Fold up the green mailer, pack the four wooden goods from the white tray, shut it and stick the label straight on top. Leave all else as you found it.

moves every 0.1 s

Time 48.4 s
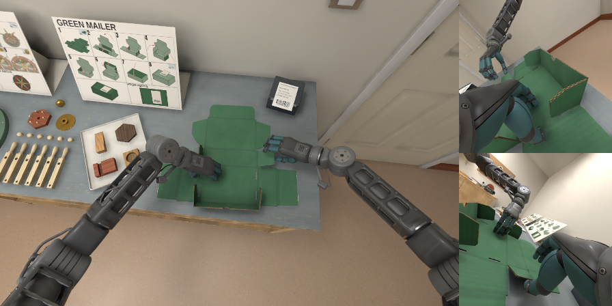C568 R538689319454586521422450537050t516516624i521580625m504580626r487581621e616625227 L478697299498600496400498506052t515487625i521420625m504420625r488419622e407638232 E500569

R502517498
R501506499t500498500
Li499500500
Rt500499500
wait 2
Lm499486504
R502501499
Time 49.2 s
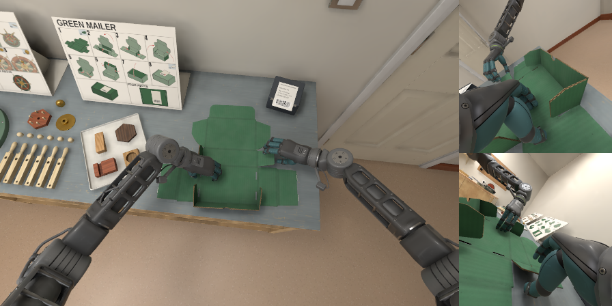C568 R539692319455586521422450537052t515513624i521580625m504580626r487581621e614627227 L478697299498600497400498506052t515487625i521420625m504420625r488419622e407638232 E500569

hold
hold
hold
R491501500 Li501500500
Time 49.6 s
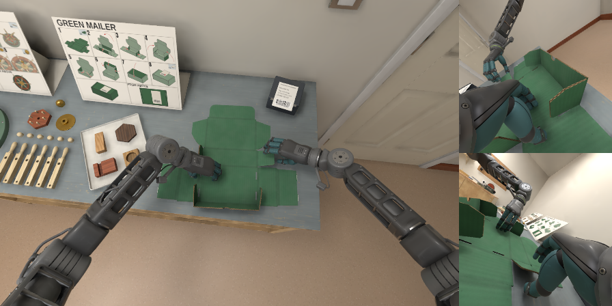C568 R539692319455586521422450537052t515513624i521580625m504580626r487581621e614627227 L478697299498600497400498506052t515487625i520420625m504420625r488419622e407638232 E500569

R483500502500499500500 Lm500485504
R478492502501498502500
R480484502502499503500e498499505
R476479501500500500500e504491511
